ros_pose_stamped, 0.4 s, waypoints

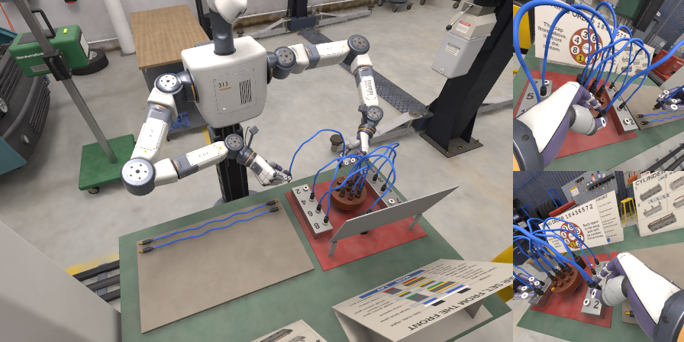R 440 60 166, 16 83 -53, 98 -19 0, 4, tips 15 33 124, 16 59 125, 7 45 63, -10 43 56, -22 41 51. L 455 292 144, -8 -85 -52, -100 9 0, 3, tips 16 -34 124, 17 -59 126, 6 -45 63, -10 -43 56, -22 -42 51. Base. Camera 1010 -290 902, -63 26 -73, 41 91 -4
right_pose: {position: {x: 0.4398, y: 0.0595, z: 0.1660}, orientation: {x: -0.676, y: -0.555, z: -0.374, w: 0.308}}
right_gripper: {position: 0.0037}
right_thumb: {thumb_x: 0.0148, thumb_y: 0.0332, thumb_z: 0.1242}
right_index: {index_x: 0.0157, index_y: 0.0588, index_z: 0.1252}
right_middle: {middle_x: 0.0069, middle_y: 0.0451, middle_z: 0.0625}
right_ring: {ring_x: -0.0101, ring_y: 0.0434, ring_z: 0.0557}
right_little: {little_x: -0.0218, little_y: 0.0414, little_z: 0.0510}
left_pose: {position: {x: 0.4548, y: 0.2925, z: 0.1442}, orientation: {x: 0.589, y: -0.643, z: 0.330, w: 0.363}}
left_gripper: {position: 0.0032}
left_thumb: {thumb_x: 0.0158, thumb_y: -0.0337, thumb_z: 0.1243}
left_index: {index_x: 0.0168, index_y: -0.0588, index_z: 0.1260}
left_middle: {middle_x: 0.0063, middle_y: -0.0450, middle_z: 0.0625}
left_ring: {ring_x: -0.0101, ring_y: -0.0431, ring_z: 0.0557}
left_little: {little_x: -0.0219, little_y: -0.0419, little_z: 0.0507}
base: {forward: 0.0000, left: 0.0000, turn_left: 0.000}

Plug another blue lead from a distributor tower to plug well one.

right_pose: {position: {x: 0.4423, y: 0.0778, z: 0.1697}, orientation: {x: -0.677, y: -0.550, z: -0.380, w: 0.307}}
right_gripper: {position: 0.0000}
right_thumb: {thumb_x: 0.0162, thumb_y: 0.0445, thumb_z: 0.1210}
right_index: {index_x: 0.0172, index_y: 0.0479, index_z: 0.1214}
right_middle: {middle_x: 0.0068, middle_y: 0.0451, middle_z: 0.0624}
right_ring: {ring_x: -0.0102, ring_y: 0.0437, ring_z: 0.0554}
right_little: {little_x: -0.0211, little_y: 0.0407, little_z: 0.0512}
left_pose: {position: {x: 0.4564, y: 0.3059, z: 0.1443}, orientation: {x: 0.588, y: -0.641, z: 0.331, w: 0.366}}
left_gripper: {position: 0.0000}
left_thumb: {thumb_x: 0.0169, thumb_y: -0.0465, thumb_z: 0.1204}
left_index: {index_x: 0.0182, index_y: -0.0467, index_z: 0.1220}
left_middle: {middle_x: 0.0062, middle_y: -0.0451, middle_z: 0.0625}
left_ring: {ring_x: -0.0102, ring_y: -0.0433, ring_z: 0.0556}
left_little: {little_x: -0.0216, little_y: -0.0419, little_z: 0.0506}
base: {forward: 0.0000, left: 0.0001, turn_left: 0.000}
